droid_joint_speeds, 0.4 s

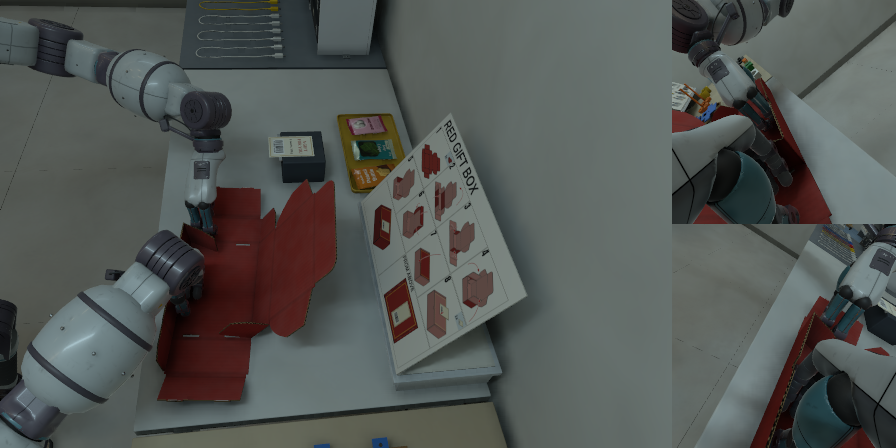R joints 59 32 -48 101 64 -82 -34, 631 -70 26, -3 -20 -98, 13 97 -20, 24, tips 21 36 153, 30 78 154, 6 81 154. L joints 64 42 -52 94 88 -71 -62, 667 138 36, 6 -2 -100, 10 99 -2, 25, tips 21 -35 153, 30 -81 154, 5 -80 154. Torso joints 491. Base. Camera 800 -627 953, 14 62 -77, 99 -13 8

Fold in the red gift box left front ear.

[0.00, 0.00, 0.00, 0.00, 0.00, 0.00, 0.00, 0.70, 0.000, 0.000, 0.000, -0.002, 0.007, 0.000, 0.000, 0.000, 0.000, -0.08, -0.18, 0.09, -0.16, 0.24, 0.01, -0.09, 0.79, 0.000, 0.000, 0.000, 0.000, 0.000, 0.000, 0.000, 0.000, 0.000, 0.000, 0.000, 0.000, 0.000]
